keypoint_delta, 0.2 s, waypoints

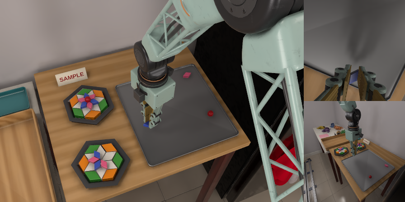R 32 935 603, 1 100 2, 62 1 -78, 17. Camera 1026, 3 81 59, 100 -4 0

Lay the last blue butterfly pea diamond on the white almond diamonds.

R422500432498500492494500500
